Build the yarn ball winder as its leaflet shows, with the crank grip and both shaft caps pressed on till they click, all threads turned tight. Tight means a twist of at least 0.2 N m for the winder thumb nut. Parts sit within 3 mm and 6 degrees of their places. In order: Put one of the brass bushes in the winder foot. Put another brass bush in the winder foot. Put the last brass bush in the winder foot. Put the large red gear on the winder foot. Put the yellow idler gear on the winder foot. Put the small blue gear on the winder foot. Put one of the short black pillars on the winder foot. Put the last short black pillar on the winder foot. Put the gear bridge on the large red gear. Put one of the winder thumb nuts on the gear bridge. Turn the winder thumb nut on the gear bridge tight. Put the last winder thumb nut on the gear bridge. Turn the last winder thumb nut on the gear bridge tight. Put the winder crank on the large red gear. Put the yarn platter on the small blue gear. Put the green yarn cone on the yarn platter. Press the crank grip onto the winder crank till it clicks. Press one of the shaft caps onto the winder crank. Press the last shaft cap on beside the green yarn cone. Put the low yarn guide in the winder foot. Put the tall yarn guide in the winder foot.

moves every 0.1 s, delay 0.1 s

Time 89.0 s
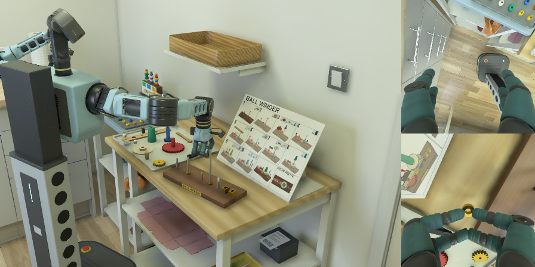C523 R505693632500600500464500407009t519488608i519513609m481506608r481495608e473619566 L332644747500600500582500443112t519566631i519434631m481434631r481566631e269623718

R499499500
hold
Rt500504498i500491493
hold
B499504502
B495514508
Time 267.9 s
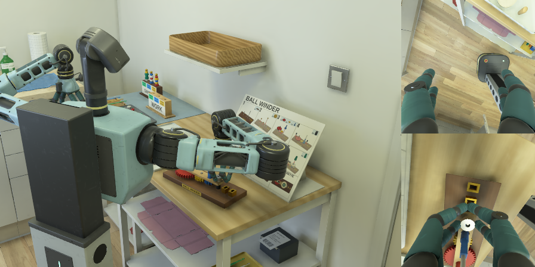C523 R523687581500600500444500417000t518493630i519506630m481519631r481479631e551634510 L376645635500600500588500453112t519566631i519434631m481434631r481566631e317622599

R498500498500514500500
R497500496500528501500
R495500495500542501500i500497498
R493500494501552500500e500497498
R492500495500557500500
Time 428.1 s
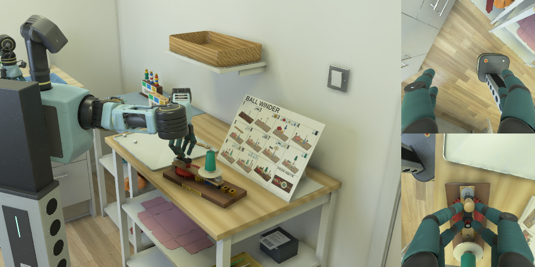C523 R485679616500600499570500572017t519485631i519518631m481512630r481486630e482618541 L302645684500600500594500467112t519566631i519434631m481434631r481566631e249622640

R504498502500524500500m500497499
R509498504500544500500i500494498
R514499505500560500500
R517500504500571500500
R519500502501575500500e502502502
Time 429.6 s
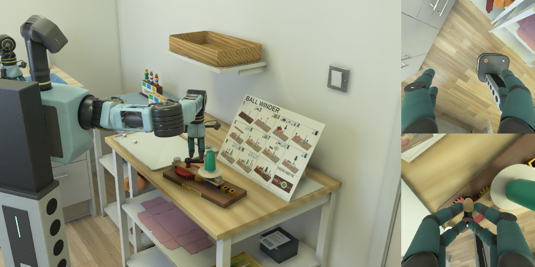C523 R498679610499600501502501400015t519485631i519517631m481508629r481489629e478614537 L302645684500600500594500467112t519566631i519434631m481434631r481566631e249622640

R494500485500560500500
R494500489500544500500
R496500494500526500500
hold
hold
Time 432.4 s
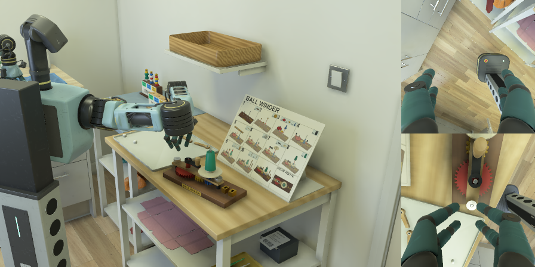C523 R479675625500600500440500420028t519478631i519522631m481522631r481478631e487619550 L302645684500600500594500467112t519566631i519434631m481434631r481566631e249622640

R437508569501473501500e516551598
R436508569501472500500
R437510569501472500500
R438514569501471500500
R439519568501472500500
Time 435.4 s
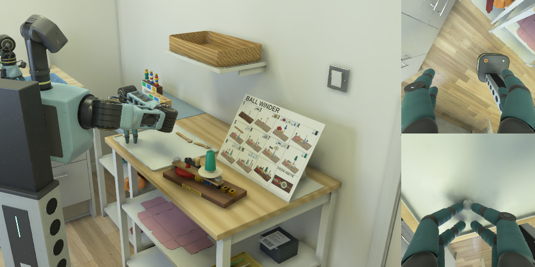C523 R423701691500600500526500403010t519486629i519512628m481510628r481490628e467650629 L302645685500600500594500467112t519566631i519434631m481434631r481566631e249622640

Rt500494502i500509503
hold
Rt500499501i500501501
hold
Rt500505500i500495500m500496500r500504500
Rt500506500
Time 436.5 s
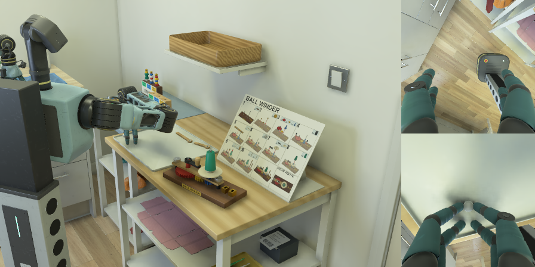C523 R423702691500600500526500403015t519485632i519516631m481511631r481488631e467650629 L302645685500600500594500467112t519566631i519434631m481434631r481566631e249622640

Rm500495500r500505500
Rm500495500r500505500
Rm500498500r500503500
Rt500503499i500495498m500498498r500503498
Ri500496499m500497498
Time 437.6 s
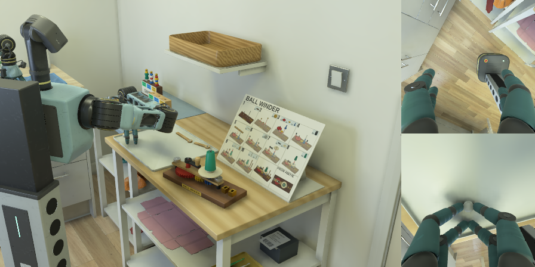C523 R423702691500600500526500403014t519485631i519516631m481507630r481493630e467650629 L302645685500600500594500467112t519566631i519434631m481434631r481566631e249622640

R507484491
R515480481
R526476466500501500500
R536472453500502500500
R544469443500507500500
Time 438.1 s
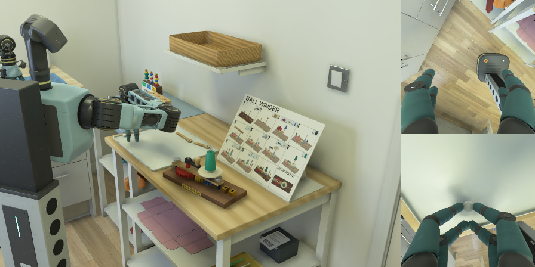C523 R426696687500600500525500403014t519485631i519516631m481507630r481493630e471649626 L302645685500600500594500467112t519566631i519434631m481434631r481566631e249622640

R549467437499512500500
R551466434499517500500
R552466433499520500500
R552467432498521500500
R551468431498522500500
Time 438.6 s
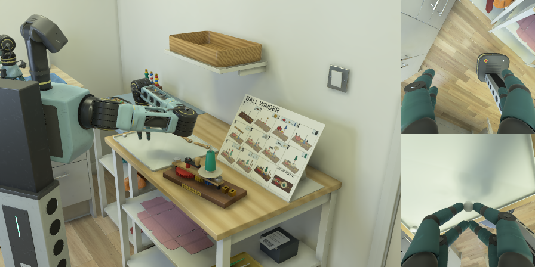C523 R444684665500600502511502401014t519485631i519516631m481507630r481493630e488643604 L302645685500600500594500467112t519566631i519434631m481434631r481566631e249622640

R551471431498522500500
R552474430499522500500
R553477430499522500500
R554480430499521500500
R552485433498520500500e471458412
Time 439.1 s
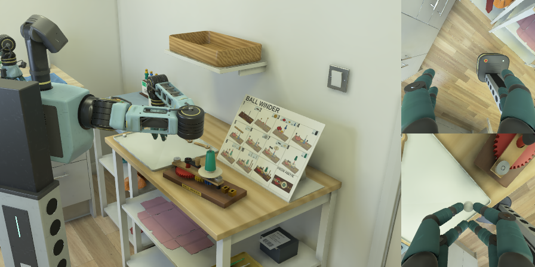C523 R463674640500600501483501402014t519485631i519516631m481507630r481493630e494630570 L302645685500600500594500467112t519566631i519434631m481434631r481566631e249622640

R548490438498518500500
R541496446499513500500
R534502455
R524507467
R515510479
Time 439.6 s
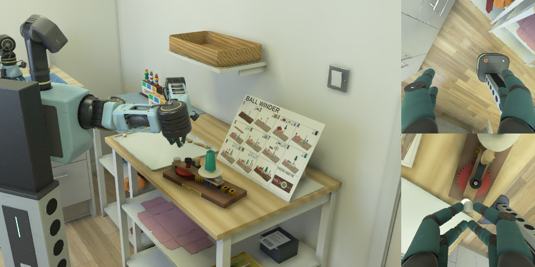C523 R482670617500600501462500408014t519485631i519516631m481507630r481493630e480615539 L302645684500600500594500467112t519566631i519434631m481434631r481566631e249622640

R508508489
hold
R501502497
hold
hold
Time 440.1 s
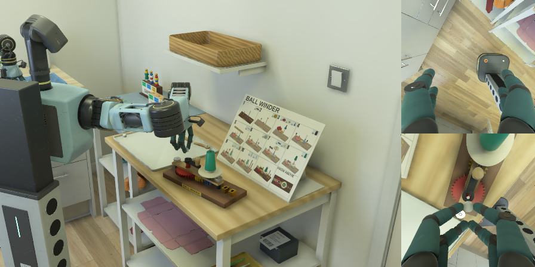C523 R485673613500600500461500408014t519485631i519516631m481507630r481493630e478614537 L302645684500600500594500467112t519566631i519434631m481434631r481566631e249622640

R500500499500501500500
hold
hold
R502505499
R503510499
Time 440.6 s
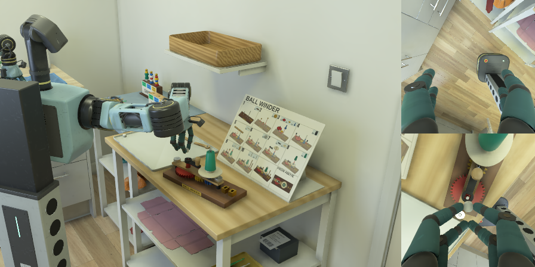C523 R485673613500600500461500408014t519485631i519516631m481507630r481493630e478614537 L302645684500600500594500467112t519566631i519434631m481434631r481566631e249622640

R504515499
R504516500
R503514499
R501512500
R501510499
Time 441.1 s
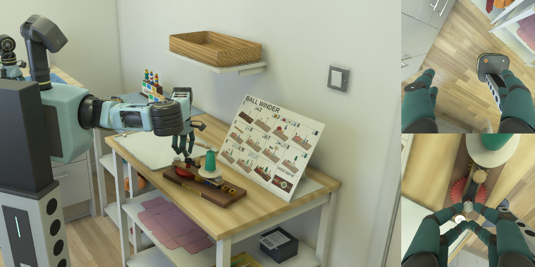C523 R486678613500600500461500408014t519485631i519516631m481507630r481493630e478614537 L302645684500600500594500467112t519566631i519434631m481434631r481566631e249622640

R500508499
R500506499
hold
hold
hold
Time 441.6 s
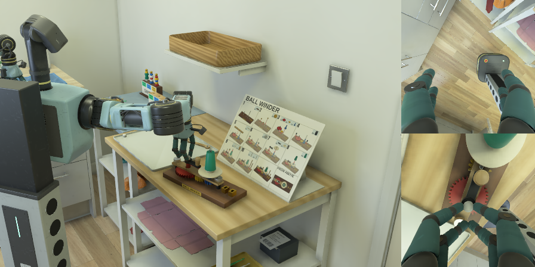C523 R487681613500600500461500408014t519485631i519516631m481507630r481493630e479614538 L302645684500600500594500467112t519566631i519434631m481434631r481566631e249622640

Ri500497499m500498499r500502499
Rt500501500i500499500m500499500r500501500
Rt500499500i500501500m500501500r500499500
Rt500497500i500503500m500503500r500497500
Rt500494500i500505500m500505500r500495500
Rt500494500i500506500m500511500r500489500
Rt500498500i500502500
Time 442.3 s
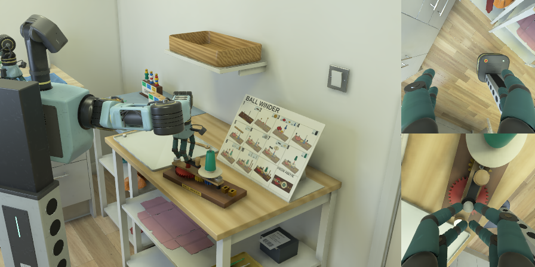C523 R487681613500600500461500408022t519481631i519519631m481510631r481490631e479614538 L302645684500600500594500467112t519566631i519434631m481434631r481566631e249622640

Ri500499500
R500498500m500504500
R500494500
R499490499
R499488499
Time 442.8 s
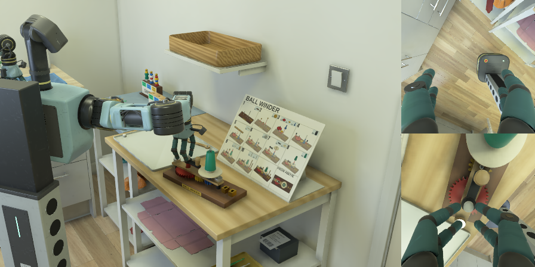C523 R487680613500600500461500408023t519480631i519520631m481519631r481481631e479614538 L302645684500600500594500467112t519566631i519434631m481434631r481566631e249622640

R498488499
hold
hold
R499498499
hold
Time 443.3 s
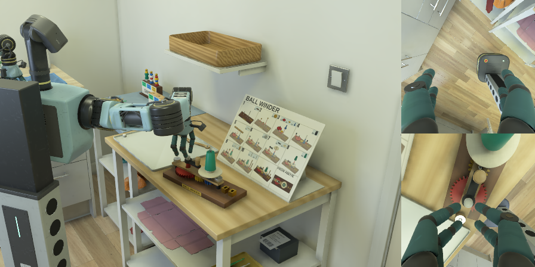C523 R486677613500600500461500408023t519480631i519520631m481520631r481481631e478613537 L302645684500600500594500467112t519566631i519434631m481434631r481566631e249622640

hold
hold
hold
R499500499
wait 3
Rt500504500i500495500m500496500r500504500
hold
Rt500504500m500496500
Rt500504500i500495500m500496500r500504500
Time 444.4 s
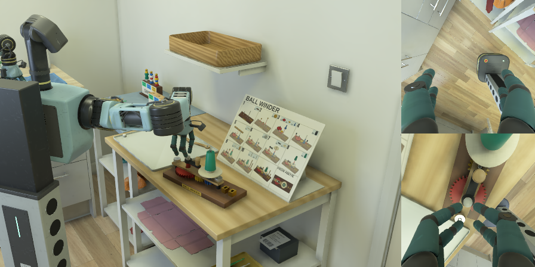C523 R486677613500600500461500408015t519484631i519515631m481516631r481484631e478613537 L302645684500600500594500467112t519566631i519434631m481434631r481566631e249622640

Rt500504500i500495500m500496500r500504500
Rt500504500m500496500
Rt500504500i500495500m500496500r500504500
Rt500504500i500495500m500496500r500504500
Rt500504500i500495500m500496500
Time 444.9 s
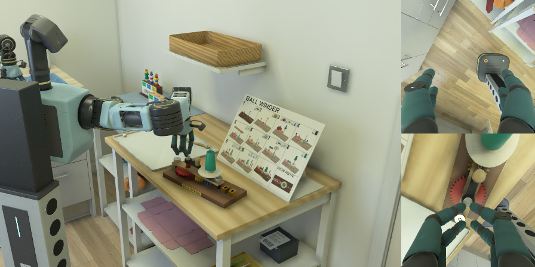C523 R486677613500600500461500408002t519490631i519509631m481511631r481490631e478613537 L302645684500600500594500467112t519566631i519434631m481434631r481566631e249622640

Rt500504500i500495500m500496500r500504500
Rt500504500m500496500r500504500
Rt500504500m500496500r500504500
R499501500t500502499i500496498m500498499r500502499
R499505500t500504498i500492497m500495498r500505498
R499508500t500504498m500495498
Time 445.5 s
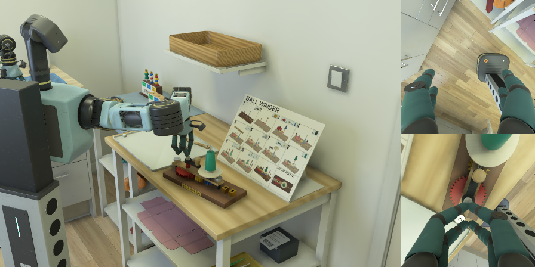C523 R486677613500600500461500408000t519493631i519506632m481507631r481493631e478613537 L302645684500600500594500467112t519566631i519434631m481434631r481566631e249622640

R500511499m500495498
R500513500t500510496i500485493m500487494r500513494
R500516500t500522487i500468478m500470479r500530480
R501517500t500532477i500456460m500458462r500542462
R501517500t500533475i500455456m500458459r500542459
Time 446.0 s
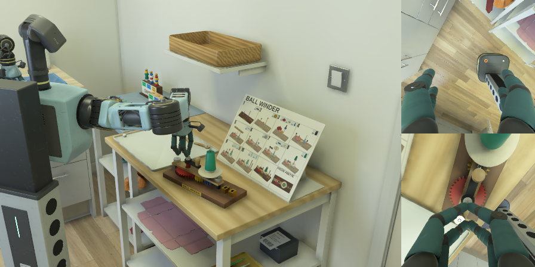C523 R486678612502600500460501408000t519494630i519505631m481505630r481495630e478613538 L301645684500600500594500467112t519566631i519434631m481434631r481566631e249622640

Ri500456457
Rt499531478r500541460 L504499501
hold
hold
R501512501500499504500t499527481i500459463m500461465r500538466
R501507501t500512492i500477484m500478485r500521485
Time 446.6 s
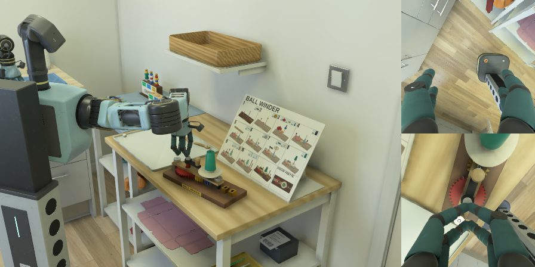C523 R485678612503600500460501408000t519495629i519505631m481505630r481496630e479613538 L301645684500600500594500467112t519566631i519434631m481434631r481566631e249622640

R501503501t500493500i500504498m500504498r500495498
R501499501t500485502i500515501m500515501r500485501e500504498
R501496500
R500494500i500514503m500511502
R499498499i500506501
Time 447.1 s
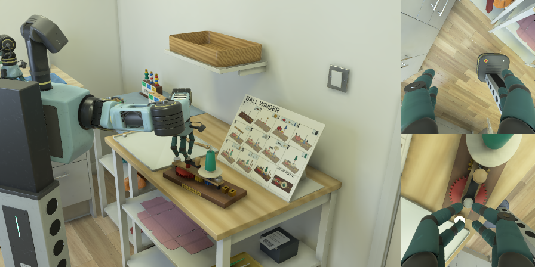C523 R486678613500600499461500408018t519482631i519516631m481516631r481484631e479614538 L302645685500600500594500467112t519566631i519434631m481434631r481566631e249622640

R499504499i500502500
R500510499
R500512499
R500509499
hold
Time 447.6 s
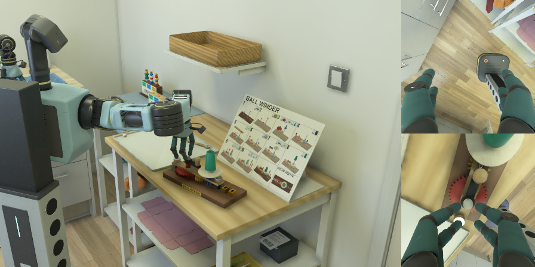C523 R486680613500600500461499408023t519480631i519520631m481519631r481481631e479614538 L302645685500600500594500467112t519566631i519434631m481434631r481566631e249622640

hold
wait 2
Rt499505500i500495500m500495500r500505500
hold
Ri500495500m500495500
Rt500502500m500498500
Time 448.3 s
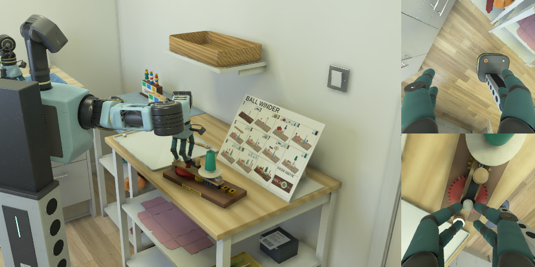C523 R486681613500600500461500408016t518484631i519516631m481516631r481484631e479614538 L302645684500600500594500467112t519566631i519434631m481434631r481566631e249622640

Ri500497499m500497499r500502499
Rm500498499
R500498500t500503499i500496499m500497499r500503499
R500494500
R500490500
R500488499
R499489499
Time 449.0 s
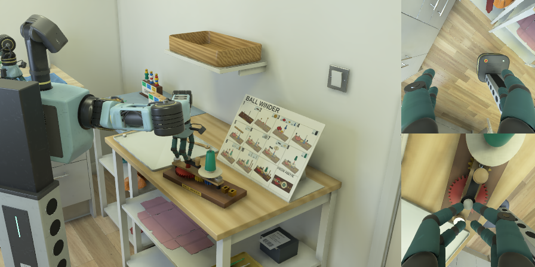C523 R486680613500600500461500408013t518486631i519515631m481512630r481488630e479614538 L302645684500600500594500467112t519566631i519434631m481434631r481566631e249622640

Rt500501500i500498499m500499500
Ri500498499r500501500
Ri500499500r500500501
Ri500498500m500499500r500501500
hold
Ri500499500
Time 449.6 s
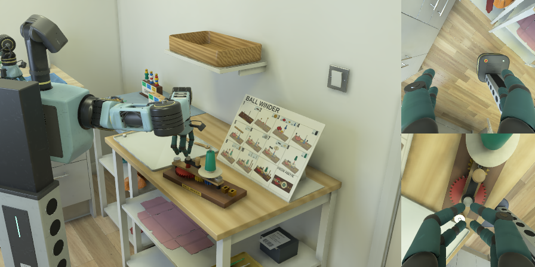C523 R486677613500600500461500408006t518488630i519510630m481510630r481489630e478614537 L302645684500600500594500467112t519566631i519434631m481434631r481566631e249622640

R498498501i500501500
R496494504t500497501i500504501m500504501r500496501
R491493509t500494501i500508501m500508501r500493501
R487493514t500493501i500508501m500509501r500492501
R479495522
R470496533t500498500
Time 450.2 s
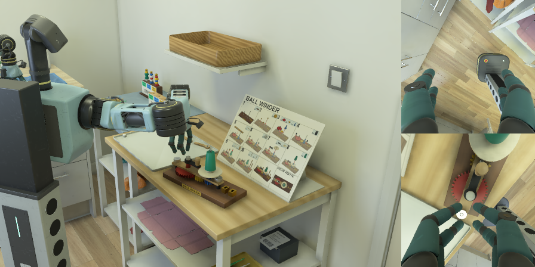C523 R482675616500600500461500408021t518481632i519518631m481518631r481482631e481615541 L302645684500600500594500467112t519566631i519434631m481434631r481566631e249622640

R460497544
R451498555
R446499561
R442500565
R442502567501503500500e511543601
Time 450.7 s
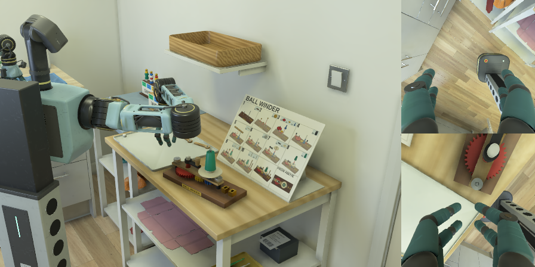C523 R468674634500600499461499408022t518481631i519519631m481519631r481481631e491624559 L302645685500600500594500467112t519566631i519434631m481434631r481566631e249622640

R442503568502506500500e497538602
R443505569502511500500e486530598
R444507570501514500500e477521593
R446511571501517500500e470512586
R448514571501518500500e463506580
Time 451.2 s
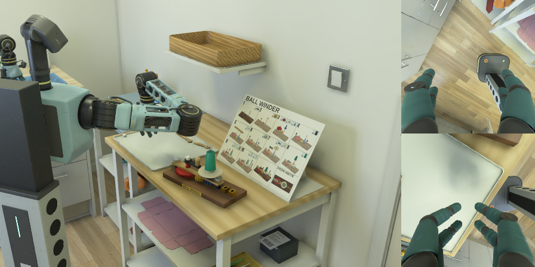C523 R447676660500600499451499413022t518481631i519519631m481519631r481481631e491639597 L302645685500600500594500467112t519566631i519434631m481434631r481566631e249622640

R450517572501518500500
R451519571502518500500
R452520571502519500500
R452522571502519500500
R454523568502518500500
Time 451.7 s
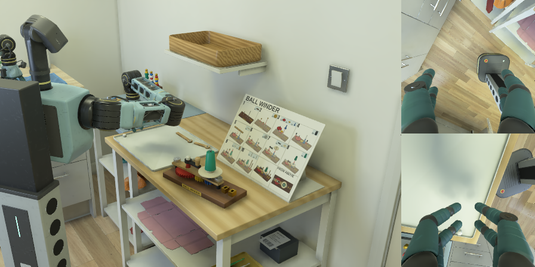C523 R426684690500600498430498428022t518481631i519519631m481519631r481481631e470641630 L302645685500600500594500467112t519566631i519434631m481434631r481566631e249622640

R457524564502517500500
R463524555502515500500
R470524546502511500500
R478523534502507499500
R486520522
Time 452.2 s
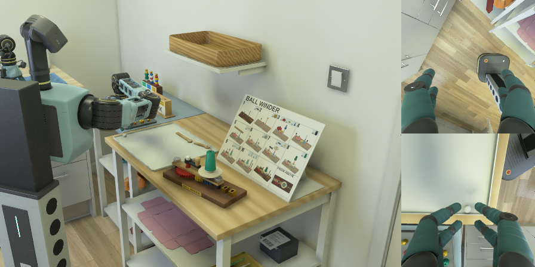C523 R412692709499600498419498441022t518481631i519519631m481519631r481481631e450641642 L302645685500600500594500467112t519566631i519434631m481434631r481566631e249622640

R493516512
R498510506502501500500
hold
hold
hold
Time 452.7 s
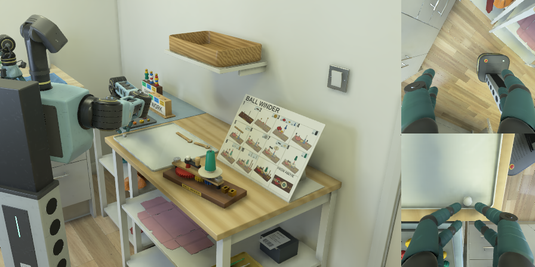C523 R409697714500600499417500444022t518481631i519519631m481519631r481481631e441641645 L302645685500600500594500467112t519566631i519434631m481434631r481566631e249622640

hold
hold
hold
R502499498
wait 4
R501506498
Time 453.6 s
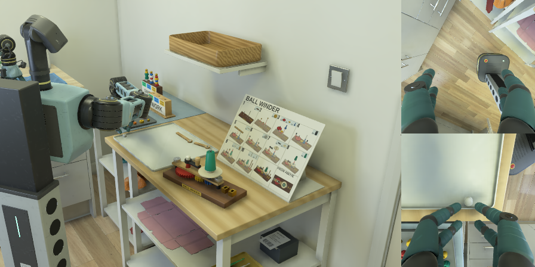C523 R409697714500600499417500444022t518481631i519519631m481519631r481481631e441641645 L302645685500600500594500467112t519566631i519434631m481434631r481566631e249622640

R501512497
R501515497501499500500
R501514497
R500509498
hold
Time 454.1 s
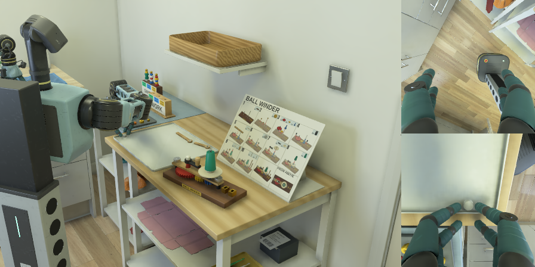C523 R410701714500600500418500443022t518481631i519519631m481519631r481481631e442643644 L302645685500600500594500467112t519566631i519434631m481434631r481566631e249622640

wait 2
Ri500501500
hold
Rt500506500i500495500m500494500r500505500
hold
Rt500506500r500505500
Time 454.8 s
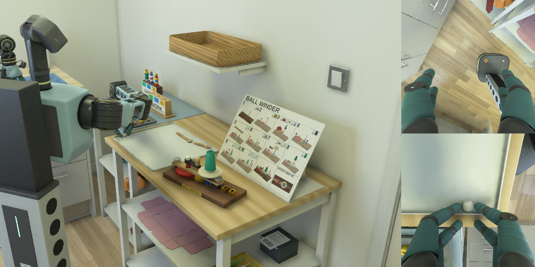C523 R409702714500600500418500443016t518484632i519517631m481516631r481484631e441644644 L302645685500600500594500467112t519566631i519434631m481434631r481566631e249622640

Rt500501500i500499500m500494500r500505500
Rm500494500r500505500
Rm500494500r500505500
Rm500494500r500505500
Rm500495500r500505500
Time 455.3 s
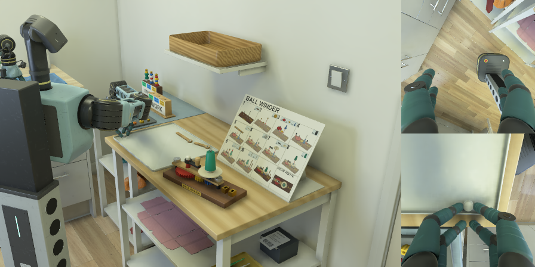C523 R409702714500600500418500443015t518485632i519516631m481508631r481491631e441644644 L302645685500600500594500467112t519566631i519434631m481434631r481566631e249622640

Rr500505500
Rt500504498i500495498m500496498r500503498
Rr500503498
Rt500505499m500496498r500503498
Rt500504499i500495499
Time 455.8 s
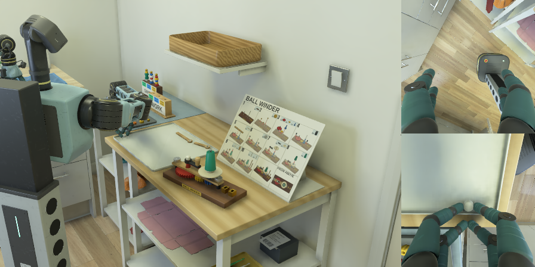C523 R409702714500600500418500443014t518486631i519516631m481506631r481492631e441644644 L302645685500600500594500467112t519566631i519434631m481434631r481566631e249622640

hold
hold
R501496499
R502490497500501500500
R509484491500502500500
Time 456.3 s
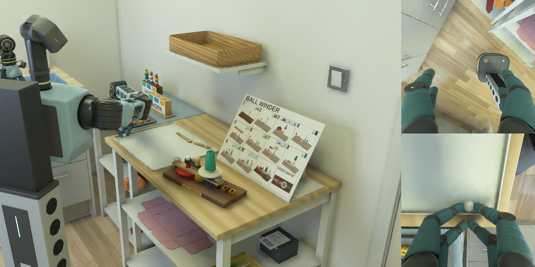C523 R410701714500600500418500443014t518486631i519516631m481506631r481492631e442643644 L302645685500600500594500467112t519566631i519434631m481434631r481566631e249622640

R518479482500504501500
R532474468500508501500
R544470456500512501500
R554467447500515500500
R558466442500516500500
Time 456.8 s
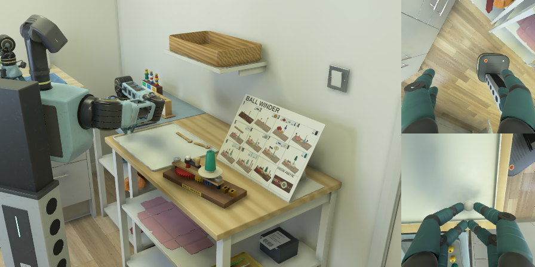C523 R419693705500600501413500450014t518486631i519516631m481506631r481492631e454643640 L302645685500600500594500467112t519566631i519434631m481434631r481566631e249622640

R560465439499517500500
R560466437499517500500
R560466436498518500500
R560467435498518500500e548480436
R559468434498518500500
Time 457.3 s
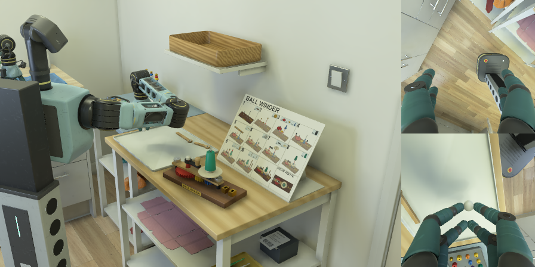C523 R441680683499600502405500470014t518486631i519516631m481506631r481492631e479641621 L302645685500600500594500467112t519566631i519434631m481434631r481566631e249622640

R558468433499518500500
R558471432499518500500
R558473431499518500500
R558475431498517500500
R558476431498517500500t500502500
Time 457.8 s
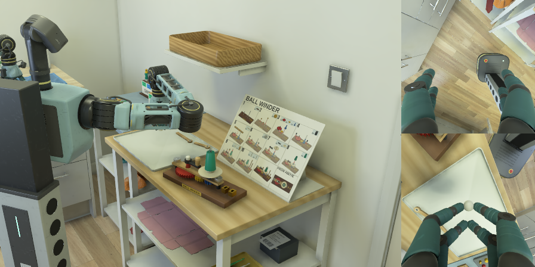C523 R463669658500600502400500493014t518486631i519516631m481506631r481492631e493633593 L302645685500600500594500467112t519566631i519434631m481434631r481566631e249622640

R557477431499517500500
R557477430499518500500
R557478430499518500500
R557478429499518500500
R557479429499517500500
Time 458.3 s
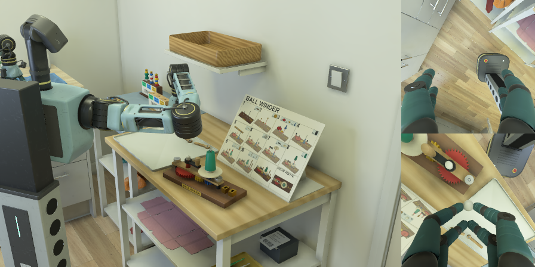C523 R484661633500600501401499516014t518485632i519516631m481506631r481492631e492625561 L302645684500600500594500467112t519566631i519434631m481434631r481566631e249622640

R557480430499517500500e469485442
R555482432499516499500e471490454
R551486436499515499500e473490463
R544491444e476491470
R537495453499506500500e480488478
